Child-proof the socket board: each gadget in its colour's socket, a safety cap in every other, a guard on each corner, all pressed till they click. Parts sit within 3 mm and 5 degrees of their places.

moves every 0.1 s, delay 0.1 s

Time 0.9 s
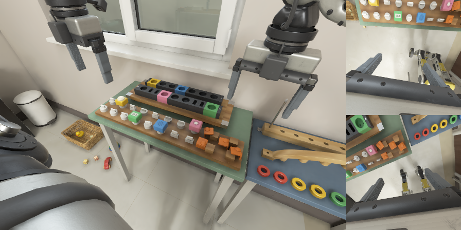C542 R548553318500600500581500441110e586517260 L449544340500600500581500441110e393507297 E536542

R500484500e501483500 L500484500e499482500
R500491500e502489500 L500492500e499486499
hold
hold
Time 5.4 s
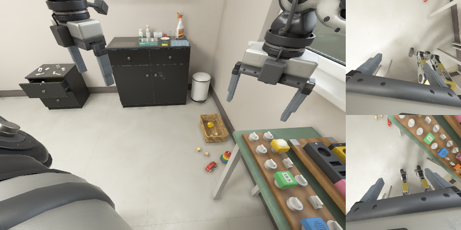C542 R548555318500600500581500441110e584517258 L449546340500600500581500441110e390507292 E536542

B560498466
B555498469
B548499473
B539499478
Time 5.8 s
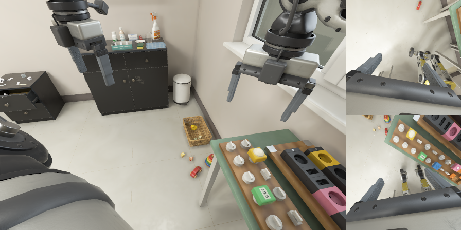C542 R548555318500600500581500441110e584517258 L449546340500600500581500441110e391507293 E536542

B528499484
R498499499 B517500491
R498499499 L498499498 B506500495
B500500492
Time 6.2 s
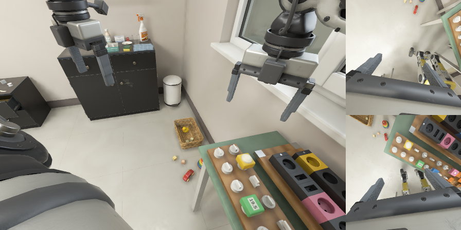C542 R548555318500600500581500441110e586517259 L449546340500600500581500441110e393507296 E536542

B498500481
L501500500 B499500469
R502500500 L502500501 B501500457
R502500500 B501500448
